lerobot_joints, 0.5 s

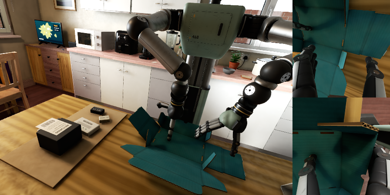R joints 82 14 -118 94 -61 -3 -13, 425 -50 846, -11 0 -99, -99 -4 11, 126, tips 0 -76 145, 23 78 144, 0 76 145, -23 75 146. L joints 83 40 -106 96 -53 -2 54, 549 137 924, 10 -30 -95, 1 96 -30, 126, tips 0 75 145, 23 -74 147, 0 -73 147, -23 -74 147. Torso joints 844. Base. Camera 1094 13 1313, -86 -29 -43, -36 93 9
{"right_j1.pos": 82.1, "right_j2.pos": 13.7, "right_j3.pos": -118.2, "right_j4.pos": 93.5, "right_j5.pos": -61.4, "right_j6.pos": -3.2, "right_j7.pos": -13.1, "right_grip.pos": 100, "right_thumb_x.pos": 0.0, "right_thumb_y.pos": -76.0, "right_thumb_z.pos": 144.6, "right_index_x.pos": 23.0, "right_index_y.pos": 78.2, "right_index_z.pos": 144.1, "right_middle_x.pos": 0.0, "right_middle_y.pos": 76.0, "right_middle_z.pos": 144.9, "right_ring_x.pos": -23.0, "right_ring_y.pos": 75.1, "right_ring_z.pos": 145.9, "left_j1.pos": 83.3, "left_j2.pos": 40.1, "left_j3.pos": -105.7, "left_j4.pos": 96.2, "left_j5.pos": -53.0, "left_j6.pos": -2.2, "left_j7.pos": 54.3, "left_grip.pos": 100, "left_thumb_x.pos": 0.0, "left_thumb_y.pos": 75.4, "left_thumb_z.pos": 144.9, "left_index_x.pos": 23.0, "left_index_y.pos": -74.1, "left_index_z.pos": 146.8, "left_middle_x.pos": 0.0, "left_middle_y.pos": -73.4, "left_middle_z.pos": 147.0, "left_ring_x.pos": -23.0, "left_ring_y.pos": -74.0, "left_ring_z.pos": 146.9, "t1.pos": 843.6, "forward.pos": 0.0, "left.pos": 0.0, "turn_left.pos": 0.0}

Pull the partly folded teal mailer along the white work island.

{"right_j1.pos": 81.6, "right_j2.pos": 13.2, "right_j3.pos": -118.4, "right_j4.pos": 91.5, "right_j5.pos": -61.4, "right_j6.pos": -1.3, "right_j7.pos": -14.4, "right_grip.pos": 95, "right_thumb_x.pos": 0.0, "right_thumb_y.pos": -68.6, "right_thumb_z.pos": 147.5, "right_index_x.pos": 23.0, "right_index_y.pos": 72.3, "right_index_z.pos": 146.7, "right_middle_x.pos": 0.0, "right_middle_y.pos": 72.3, "right_middle_z.pos": 146.5, "right_ring_x.pos": -23.0, "right_ring_y.pos": 73.1, "right_ring_z.pos": 147.0, "left_j1.pos": 80.7, "left_j2.pos": 23.6, "left_j3.pos": -112.5, "left_j4.pos": 88.2, "left_j5.pos": -60.5, "left_j6.pos": -10.5, "left_j7.pos": 61.0, "left_grip.pos": 100, "left_thumb_x.pos": 0.0, "left_thumb_y.pos": 75.5, "left_thumb_z.pos": 144.9, "left_index_x.pos": 23.0, "left_index_y.pos": -73.5, "left_index_z.pos": 146.6, "left_middle_x.pos": 0.0, "left_middle_y.pos": -73.7, "left_middle_z.pos": 146.9, "left_ring_x.pos": -23.0, "left_ring_y.pos": -74.0, "left_ring_z.pos": 147.0, "t1.pos": 842.1, "forward.pos": 0.0, "left.pos": -0.1, "turn_left.pos": 0.0}
